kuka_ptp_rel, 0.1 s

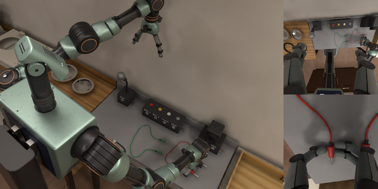R joints 22 21 65 19 -88 -5, 523 -414 0, 0 -1 -100, 100 -7 0, 15, tips 0 -16 129, 12 16 130, -12 16 130. L joints 111 -21 4 8 -113 113, 623 9 534, 0 0 -100, 0 -100 0, 126, tips 0 75 145, 12 -74 147, -12 -74 147. Torso joints 870. Base. Camera -234 -583 1327, 56 39 -73, 63 -77 7

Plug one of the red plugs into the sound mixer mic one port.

R: GRIP(8.9)
R: SET_thumb({thumb_x 0.0, thumb_y 2.2, thumb_z 0.0})
